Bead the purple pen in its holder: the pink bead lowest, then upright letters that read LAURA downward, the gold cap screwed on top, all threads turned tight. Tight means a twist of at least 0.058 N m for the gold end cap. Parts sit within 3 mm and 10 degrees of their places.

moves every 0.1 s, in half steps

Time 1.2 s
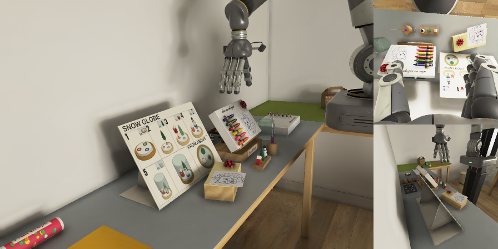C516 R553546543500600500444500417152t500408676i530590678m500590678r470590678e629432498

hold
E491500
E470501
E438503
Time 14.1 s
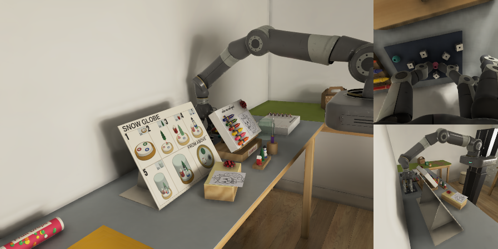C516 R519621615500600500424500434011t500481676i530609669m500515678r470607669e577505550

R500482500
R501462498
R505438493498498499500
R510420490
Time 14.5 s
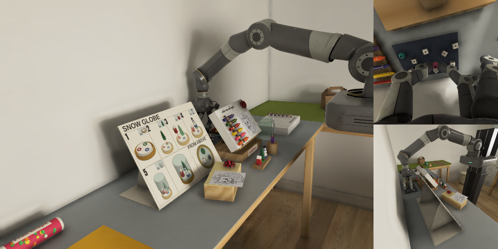C516 R519611614500600500425500434011t500481676i530609669m500515678r470607669e578500549

R517410483497496498500
R525406476498494496500
R527404473498494496500
R530406468497494498500
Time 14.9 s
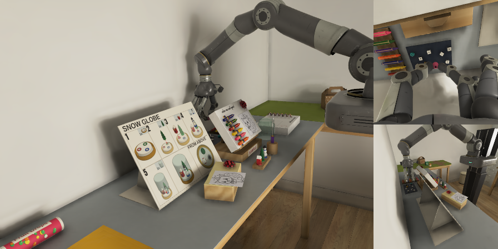C516 R524590609501600499428500431011t500481676i530609669m500515678r470608669e582482543

R536410464498494499500
R540414462498494499500
R543416457498494499500e535424454
R545420454500494497500
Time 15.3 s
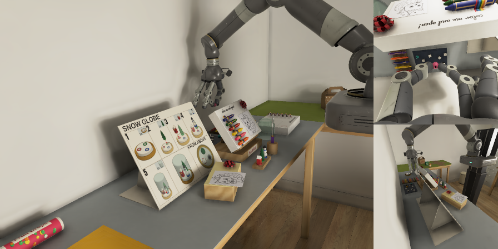C516 R533572600501600499431500428011t500481676i530609669m500515678r470608669e591464534

R550424450500494497500
R556432446498492499500
R562444441498492499500
R567456437498492499500
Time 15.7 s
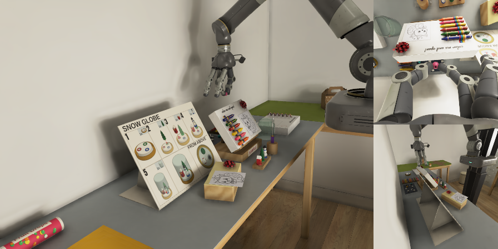C516 R546558588501600499435500424011t500481676i530609669m500515678r470608669e603448523

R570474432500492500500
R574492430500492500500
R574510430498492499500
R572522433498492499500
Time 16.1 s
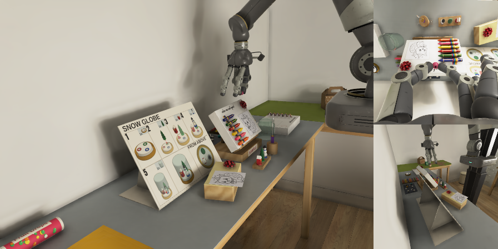C516 R562557573500600500440500420011t500481676i530609669m500515678r470608669e618437512

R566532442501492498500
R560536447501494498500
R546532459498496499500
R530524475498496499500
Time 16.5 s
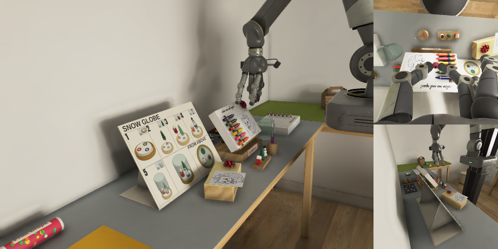C516 R574564563500600500444500417011t500481676i530609669m500515678r470608669e626434506

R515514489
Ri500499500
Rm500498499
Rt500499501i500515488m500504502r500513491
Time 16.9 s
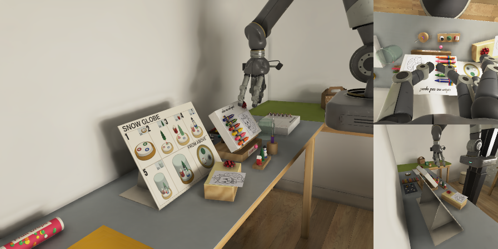C516 R575565562500600500444500417002t500484675i530608669m500510676r470608669e627433506

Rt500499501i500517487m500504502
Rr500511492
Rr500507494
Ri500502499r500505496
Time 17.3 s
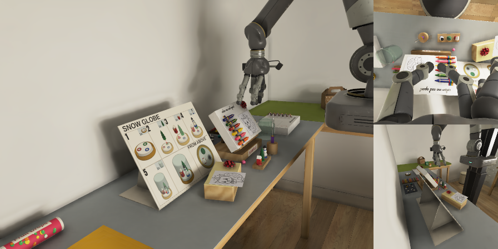C516 R575565562501600500444500417007t500483676i530624657m500514678r470622659e627433506

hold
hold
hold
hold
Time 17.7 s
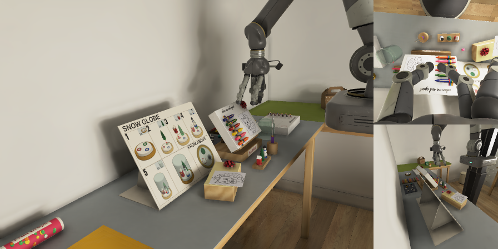C516 R575565562501600500444500417007t500483676i530625657m500514678r470625657e627433506

hold
hold
R490512486500490500500t500492500m500509500
R479528470500476500500
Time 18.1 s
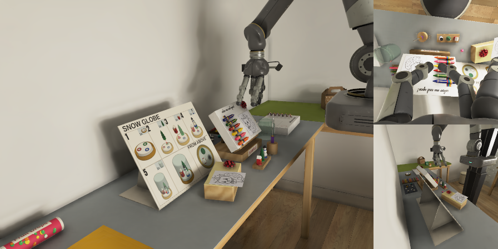C516 R574567560501600500449500414014t500480676i530625657m500518678r470624657e626433506

R468546452500462500500
R457558440500452500500
R452564434500446500500
R451566431500444500500
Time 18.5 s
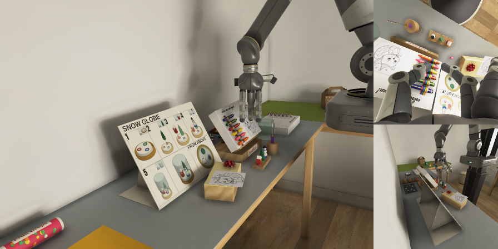C516 R564580547501600500484500401024t500476676i530625657m500523678r470624657e618436508

R451566428500444500500
R451566428500444500500
R451568431499444502500
R453572439499446502500
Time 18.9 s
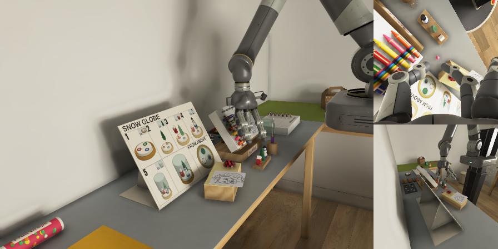C516 R554596531502600501527500404024t500476676i530625657m500523678r470624657e605443511

R464582464499450502500
R475590490498458503500
R488578503498476503500
R499556504
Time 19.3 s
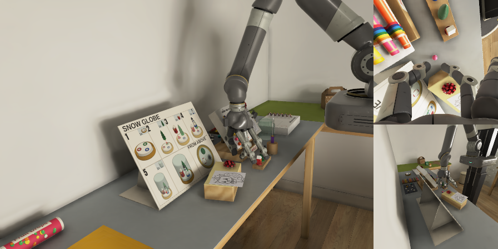C516 R549613529501600500550499414024t500476676i530625657m500523678r470624657e591454517

R502528501500500503500
hold
hold
hold
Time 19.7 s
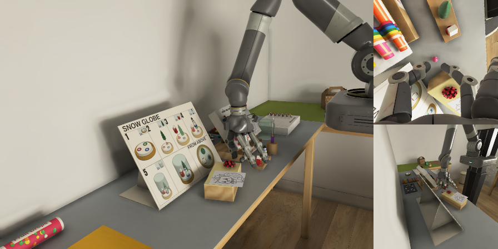C516 R549615529500600500550500414024t500476676i530625657m500523678r470624657e588456518

R500500500
hold
R500506500
R500516500
R499526502e480518500
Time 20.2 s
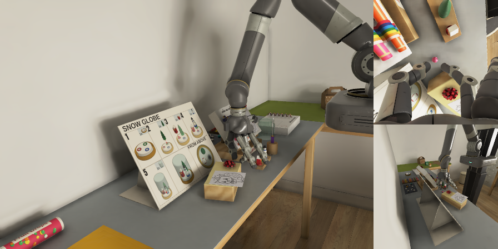C516 R549617528500600500550500413024t500476676i530625657m500523678r470624657e587457518

R499534502e476524503
R500534500e479524505
R503526500e483518503
R500514500
